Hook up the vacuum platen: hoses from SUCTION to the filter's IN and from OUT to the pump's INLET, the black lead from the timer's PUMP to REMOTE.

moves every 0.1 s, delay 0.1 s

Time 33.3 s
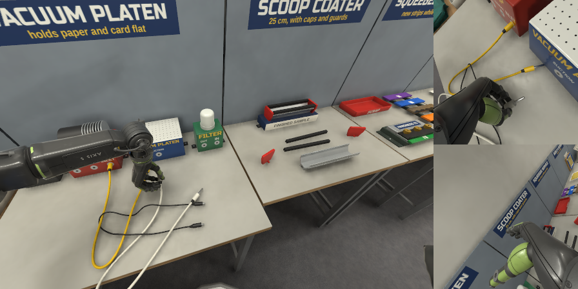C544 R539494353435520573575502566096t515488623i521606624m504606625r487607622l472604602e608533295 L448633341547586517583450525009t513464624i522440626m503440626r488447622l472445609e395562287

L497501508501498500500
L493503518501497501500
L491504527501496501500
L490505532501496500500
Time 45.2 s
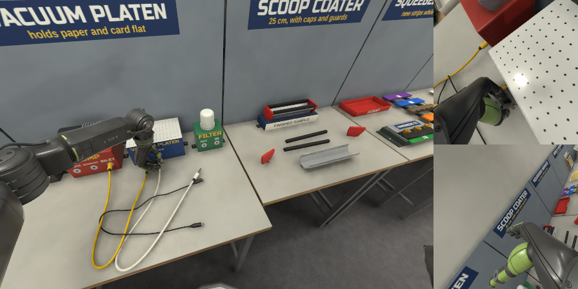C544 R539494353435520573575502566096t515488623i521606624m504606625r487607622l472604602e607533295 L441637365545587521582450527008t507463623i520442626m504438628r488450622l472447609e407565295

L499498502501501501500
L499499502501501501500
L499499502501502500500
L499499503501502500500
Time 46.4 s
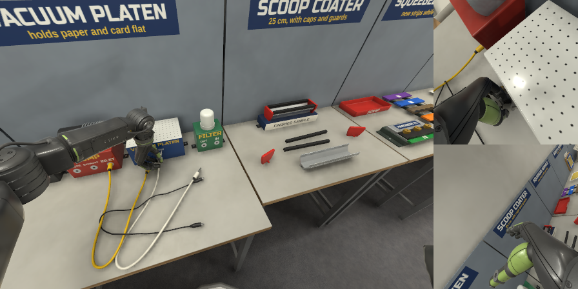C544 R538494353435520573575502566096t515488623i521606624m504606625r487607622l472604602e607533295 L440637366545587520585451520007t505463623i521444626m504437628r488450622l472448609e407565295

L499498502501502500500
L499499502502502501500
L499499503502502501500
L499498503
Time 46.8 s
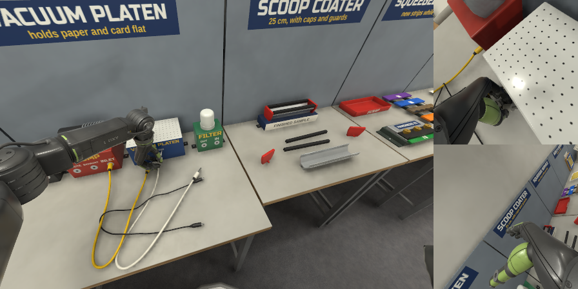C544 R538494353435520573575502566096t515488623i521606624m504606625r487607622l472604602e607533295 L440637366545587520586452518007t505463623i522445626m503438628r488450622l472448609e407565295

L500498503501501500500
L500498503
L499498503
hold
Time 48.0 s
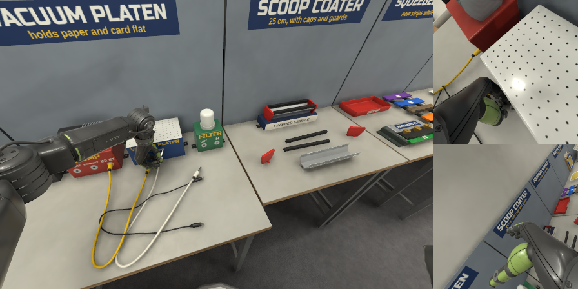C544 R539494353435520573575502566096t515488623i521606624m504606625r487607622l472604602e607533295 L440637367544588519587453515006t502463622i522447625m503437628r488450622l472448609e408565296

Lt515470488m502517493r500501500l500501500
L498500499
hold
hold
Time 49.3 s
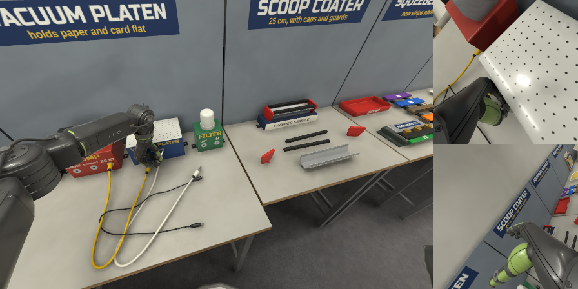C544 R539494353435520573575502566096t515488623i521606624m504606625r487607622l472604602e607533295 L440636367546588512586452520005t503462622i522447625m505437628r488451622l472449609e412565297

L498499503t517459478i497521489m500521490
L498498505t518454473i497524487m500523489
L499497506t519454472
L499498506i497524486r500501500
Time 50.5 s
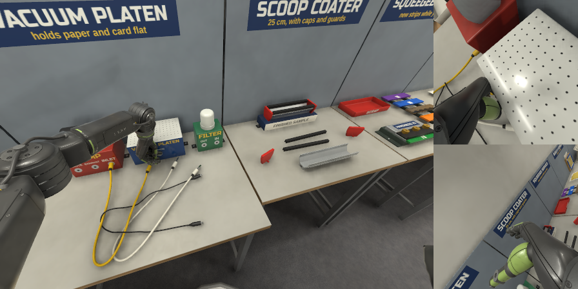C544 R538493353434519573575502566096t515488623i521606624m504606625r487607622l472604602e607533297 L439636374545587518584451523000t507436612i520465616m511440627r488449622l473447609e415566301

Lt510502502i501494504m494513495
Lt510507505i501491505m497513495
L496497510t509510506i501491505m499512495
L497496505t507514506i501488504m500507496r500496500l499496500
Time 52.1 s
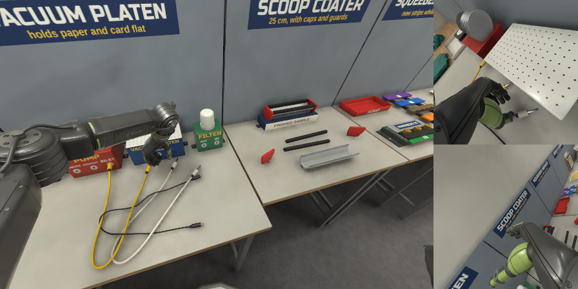C544 R539494353435520573575502566096t515488623i521606624m504606625r487607622l472604602e607533295 L449630364520598503598480492025t515473625i521433626m504433625r488432622l472430609e418558300

L511501499498512511500
L507502499498510509500
L503503500499507506500
L501502500
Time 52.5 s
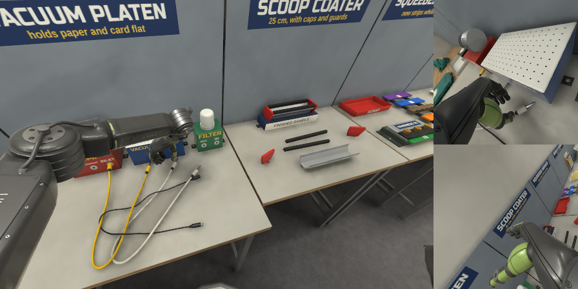C544 R539494353435520573575502566096t515488623i521606624m504606625r487607622l472604602e607533295 L452630364505600498597495476025t515473625i521433626m504433625r488432622l472430609e426558303

L500501498500501501500
hold
hold
hold
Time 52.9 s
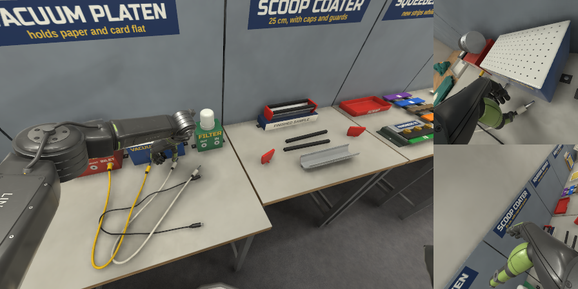C544 R538494353435520573575502566096t515488623i521606624m504606625r487607622l472604602e607533295 L453631364503600498596496474025t515473625i521433626m504433625r488432622l472430609e427558303

hold
L502510500502499499500
L505521501504498499500
L504524500504499499500
L501521499
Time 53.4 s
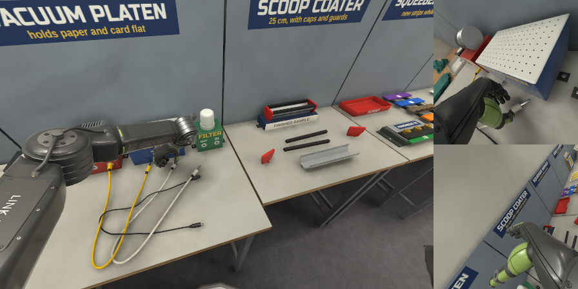C544 R538494353435520573575502566096t515488623i521606624m504606625r487607622l472604602e607533295 L454636364504600501597496475025t515473625i521433626m504433625r488432622l472430609e429561303

L499517499
L499514499
L499507499
L500503498500500500500
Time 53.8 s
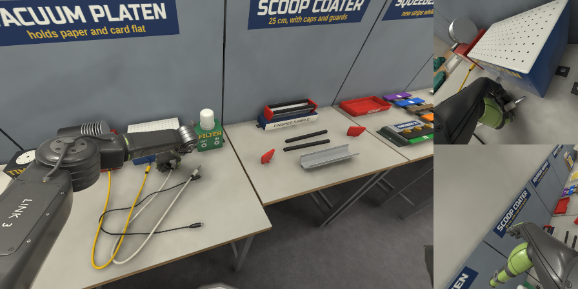C544 R538494353435520573575502566096t515488623i521606624m504606625r487607622l472604602e607533295 L454644365504600503597496475024t515473625i521434625m504434625r488432622l472430609e430565303

hold
Lm500499501
Lt500494500i500504500m500504501r500505500l500505500
hold
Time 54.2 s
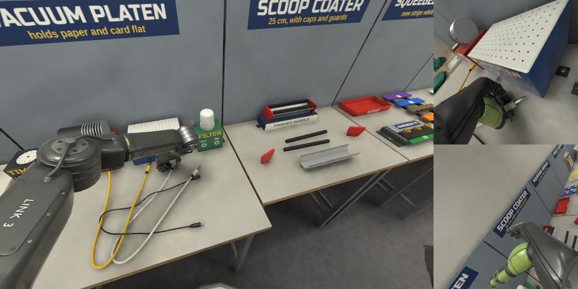C544 R538494353435520573575502566096t515488623i521606624m504606625r487607622l472604602e607533295 L454644365504600503597497475024t515473625i521434625m504434625r488433622l472431609e430566303

Lt500494499i500505500m500504500r500505500l500506500
L501504498t500494500i500505500m500505500r500505500l500506500
Lt500495500i500505500r500505500l500506500
Lt500501500i500501500m500504500r500505500l500506500
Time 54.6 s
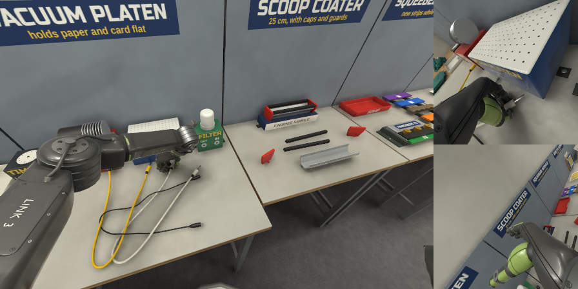C544 R538494353435520573575502566096t515488623i521606624m504606625r487607622l472604602e607533295 L454644365503600503597497475013t515467625i521438626m504439625r488439622l472438610e431566304

Lt501494498i500504499m500500499r500504500l500503500
L502504498t502482493i500509496m500503498
Lt503472488i499515494m500505497
Lt503471487i499516494m501508497r500501500
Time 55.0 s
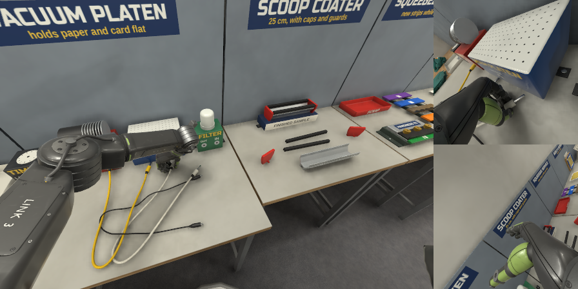C544 R539494353435520573575502566096t515488623i521606624m504606625r487607622l472604602e607533295 L454644365503600503597497475012t515465624i521439625m504439625r488444622l472442610e431566304

hold
hold
hold
L501493497500499498500m500508497
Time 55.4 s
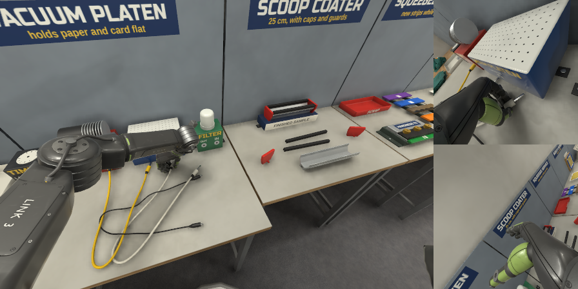C544 R539494353435520573575502566096t515488623i521606624m504606625r487607622l472604602e607533295 L454644365503600503597497475010t516463623i521438625m504439625r488443622l472442610e431566304

L500483495500498497500
L496476488501493494500t502477490i499516495m500507497l501501500
L493478479502488489500t502482493i500513496m500506498r500502499
L491482472502485486500t502480493i500514496
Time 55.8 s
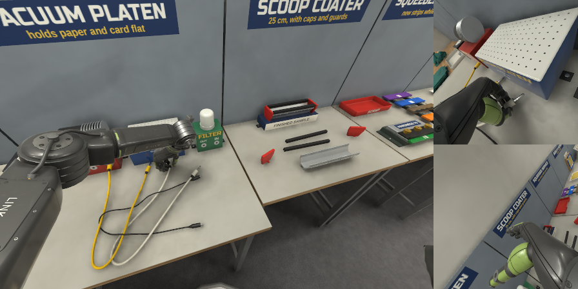C544 R538494353434520573575502566096t515488623i521606624m504606625r487607622l472604602e607533295 L454637361510599505598491483010t515463623i520438626m504439625r487443622l472443610e426562302

L491486468501484485500t502477491i500515495m501507498
L491491467500485484500t503474489i499517494m501508497r500503499
L491494468500485484500t503472487i498518493m501509496l500501500
L491497472499485484500
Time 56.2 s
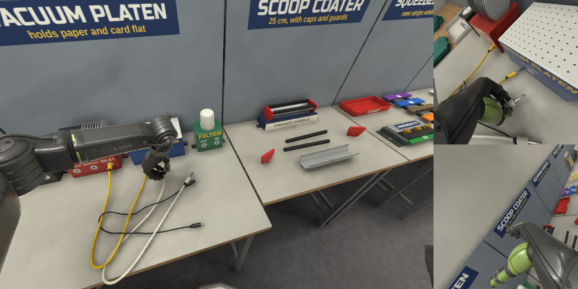C544 R538494353434520573575502567096t515488623i521606624m504606625r487607622l472604602e607533295 L452632350528595511596472502009t515463624i522438626m504440625r487443622l473443609e409560296

L491499476498486485500
L492502485498489488500
L495503493498493491500t503475489i500517494m500508497
L498502498t502478491i500515495m500507497
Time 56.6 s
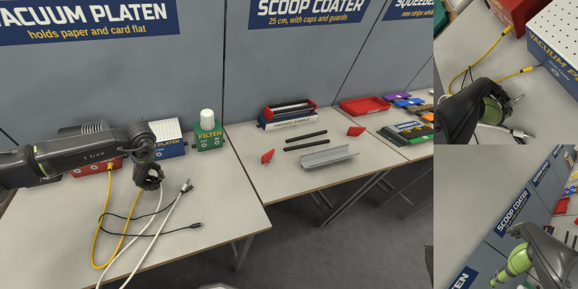C544 R539494353434520573575502566096t515488623i521606624m504606625r487607622l472604602e608533295 L449632341545588517585453522009t515463624i520438626m504440625r487443622l473444609e396562288

L499500499499499499500t502480493i500514496
hold
Lt502480492i499514495r501504499
hold
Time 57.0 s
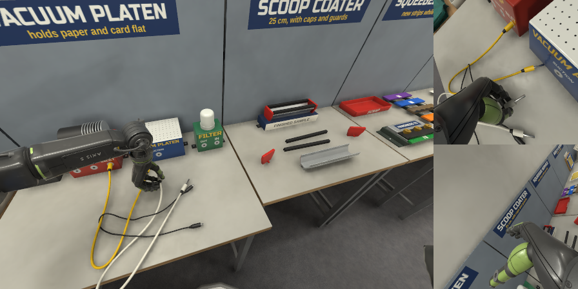C544 R539494353435520573575502566096t515488623i521606624m504606625r487607622l472604602e607533295 L448633341548586517583450525009t515464624i522439626m503440625r487443622l473444609e395563286

L499499500
L497502508500499500500
L495504518t502477491i499515495m501507497r500504499l500501500
L492505527500498500500t502475490m501508497
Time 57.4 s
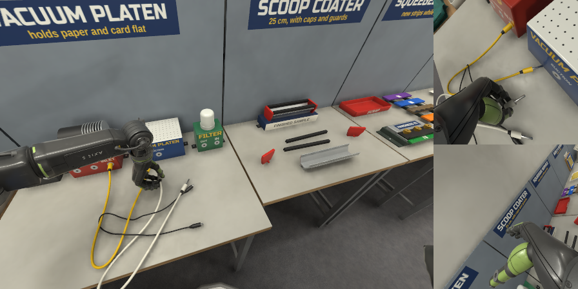C544 R539494353435520573575502566096t515488623i521606624m504606625r487607622l472604602e608533295 L448634343547586517583450525009t515464624i522439626m503441625r487443623l473444609e396563287

L490505532500498500500
L491503531r501506498
L492501527t503474489i498516494
L494500520t503471487i498518493m501509496r501506497
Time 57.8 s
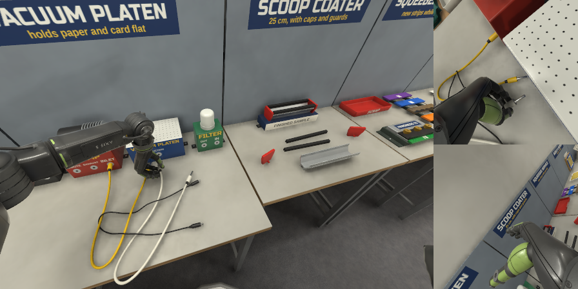C544 R539494353435520573575502566096t515488623i521606624m504606625r487607622l472604602e608533295 L444636356547587517582450527009t515464624i522439626m504441625r487444623l473445609e402565291

L495499514
L496498510t503470486r501506497
L497498508t503473489i498517494m500508497r501505498
L498499505t502478491i498514495m500506497r501504498
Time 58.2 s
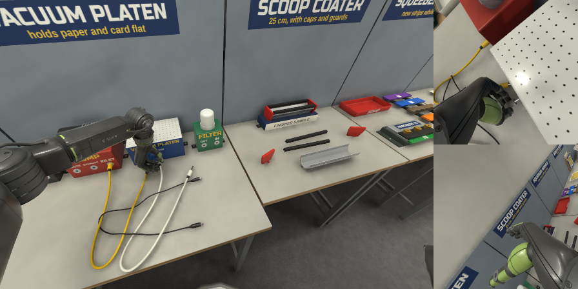C544 R539494353435520573575502566096t515488623i521606624m504606625r487607622l472604602e608533295 L442636362547587517582450527009t516464624i522439626m504441625r487445622l473445609e407565294

hold
Lm501507497
Lt502475490i499516494
Lt503468485i499520492m501510496r500505498
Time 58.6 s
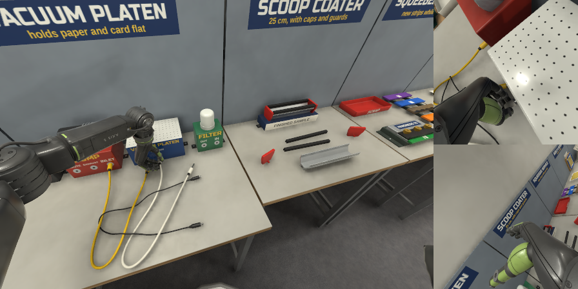C544 R539494353435520573575502566096t515488623i521606624m504606625r487607622l472604602e607533295 L441636364547587518582450527009t516464624i521439626m504441625r488444622l473445609e408565295

L499498501t506455473i498528487m501514494r501507497
L499498504
L499498505t504462480i498523490m500512495r501506497
L498497507t505459476i497526488m500513493l500501500
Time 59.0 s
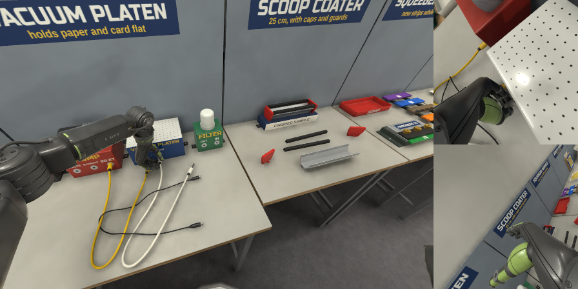C544 R539494353435520573575502566096t515488623i521606624m504606625r487607622l472604602e608533295 L441636365547587517582450527008t516463624i523439626m505441626r488444622l473445609e409565296

L498497508t506455472i496529487m500515493r501507497
L497497510t507453469i496530485m501516492
L498498509
L498497509
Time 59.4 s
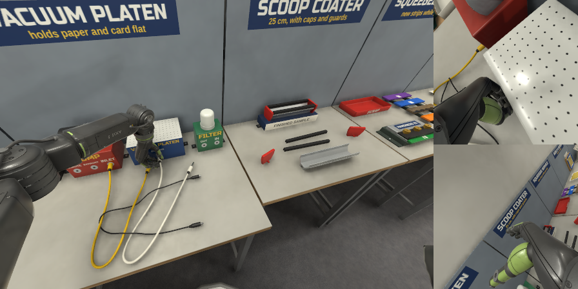C544 R538494353435520573575502566096t515488623i521606624m504606625r487607622l472604602e607533295 L441636367547587517582450527008t515462624i521439626m504441626r488444622l473446609e411565297

L497496511
L497496513
L496496514
L496496516
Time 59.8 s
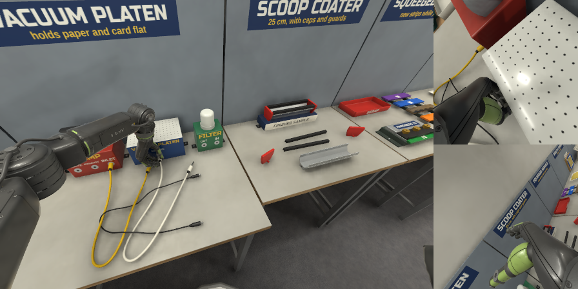C544 R538493353435519573575502566096t515488623i521606624m504606625r487607622l472604602e607533297 L441636369547587516583451528008t515462624i521439626m505440626r488444622l473446609e413566299

L496497516
L497497513
hold
L497496511503499500500
